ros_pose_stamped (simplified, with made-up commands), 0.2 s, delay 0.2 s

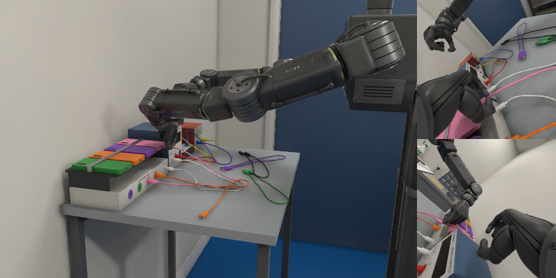R 665 -123 1029, 33 54 -77, 17 77 61, 7, tips 15 26 90, 15 53 92, 6 36 62, -9 34 55, -18 33 50. L 632 30 918, 3 -11 -99, -4 99 -12, 0, tips 16 -30 90, 16 -46 92, 6 -38 53, -8 -36 48, -18 -35 43. Base. Camera 178 1184 1255, 27 -93 -24, -96 -28 1
right_pose: {position: {x: 0.6650, y: -0.1230, z: 1.0289}, orientation: {x: 0.137, y: 0.931, z: 0.310, w: 0.133}}
right_gripper: {position: 0.0065}
right_thumb: {thumb_x: 0.0147, thumb_y: 0.0256, thumb_z: 0.0904}
right_index: {index_x: 0.0147, index_y: 0.0530, index_z: 0.0918}
right_middle: {middle_x: 0.0056, middle_y: 0.0364, middle_z: 0.0623}
right_ring: {ring_x: -0.0085, ring_y: 0.0341, ring_z: 0.0552}
right_little: {little_x: -0.0183, little_y: 0.0332, little_z: 0.0496}
left_pose: {position: {x: 0.6316, y: 0.0297, z: 0.9185}, orientation: {x: -0.020, y: 0.998, z: -0.057, w: 0.016}}
left_gripper: {position: 0.0000}
left_thumb: {thumb_x: 0.0165, thumb_y: -0.0301, thumb_z: 0.0902}
left_index: {index_x: 0.0160, index_y: -0.0458, index_z: 0.0918}
left_middle: {middle_x: 0.0055, middle_y: -0.0379, middle_z: 0.0529}
left_ring: {ring_x: -0.0083, ring_y: -0.0364, ring_z: 0.0477}
left_little: {little_x: -0.0182, little_y: -0.0353, little_z: 0.0433}
base: {forward: 0.0000, left: 0.0000, turn_left: 0.000}

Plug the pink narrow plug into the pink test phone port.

right_pose: {position: {x: 0.6651, y: -0.1232, z: 1.0288}, orientation: {x: 0.137, y: 0.931, z: 0.311, w: 0.134}}
right_gripper: {position: 0.0066}
right_thumb: {thumb_x: 0.0144, thumb_y: 0.0258, thumb_z: 0.0909}
right_index: {index_x: 0.0145, index_y: 0.0536, index_z: 0.0921}
right_middle: {middle_x: 0.0056, middle_y: 0.0365, middle_z: 0.0620}
right_ring: {ring_x: -0.0085, ring_y: 0.0341, ring_z: 0.0553}
right_little: {little_x: -0.0182, little_y: 0.0332, little_z: 0.0493}
left_pose: {position: {x: 0.6185, y: 0.0283, z: 0.9355}, orientation: {x: -0.034, y: 0.998, z: -0.051, w: 0.019}}
left_gripper: {position: 0.0075}
left_thumb: {thumb_x: 0.0152, thumb_y: -0.0252, thumb_z: 0.0902}
left_index: {index_x: 0.0148, index_y: -0.0546, index_z: 0.0917}
left_middle: {middle_x: 0.0055, middle_y: -0.0379, middle_z: 0.0579}
left_ring: {ring_x: -0.0083, ring_y: -0.0354, ring_z: 0.0507}
left_little: {little_x: -0.0182, little_y: -0.0343, little_z: 0.0463}
base: {forward: -0.0002, left: 0.0000, turn_left: 0.000}
